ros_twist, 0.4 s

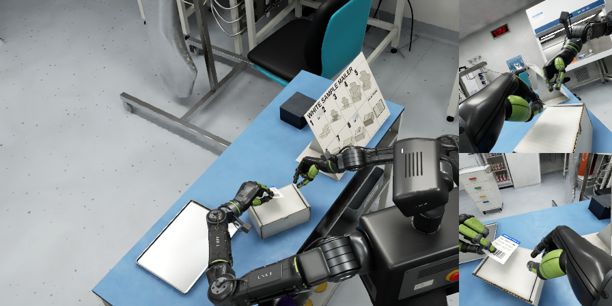R 498 156 148, -13 67 -73, 98 18 -1, 0, tips 15 36 125, 16 58 125, 6 43 74, -10 40 66, -22 39 59. L 477 266 150, 21 -72 -67, -52 50 -69, 0, tips 17 -43 124, 20 -53 126, 6 -45 62, -10 -43 56, -22 -42 51. Base. Camera -613 558 1593, 67 -11 -73, -27 -96 -11

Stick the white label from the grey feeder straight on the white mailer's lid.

right_twist: {linear: {x: 0.055, y: 0.034, z: -0.009}, angular: {x: 0.06, y: -0.01, z: 0.15}}
right_gripper: {position: 0.000}
right_thumb: {thumb_x: 0.000, thumb_y: 0.000, thumb_z: 0.000}
right_index: {index_x: 0.000, index_y: 0.000, index_z: 0.000}
right_middle: {middle_x: 0.000, middle_y: 0.000, middle_z: 0.000}
right_ring: {ring_x: 0.000, ring_y: 0.000, ring_z: 0.000}
right_little: {little_x: 0.000, little_y: 0.000, little_z: 0.000}
left_twist: {linear: {x: -0.019, y: -0.048, z: -0.019}, angular: {x: 0.00, y: 0.01, z: 0.00}}
left_gripper: {position: 0.000}
left_thumb: {thumb_x: 0.000, thumb_y: 0.000, thumb_z: 0.000}
left_index: {index_x: 0.000, index_y: 0.000, index_z: 0.000}
left_middle: {middle_x: 0.000, middle_y: 0.000, middle_z: 0.000}
left_ring: {ring_x: 0.000, ring_y: 0.000, ring_z: 0.000}
left_little: {little_x: 0.000, little_y: 0.000, little_z: 0.000}
cmd_vel: {linear: {x: 0.000, y: 0.000}, angular: {z: 0.000}}
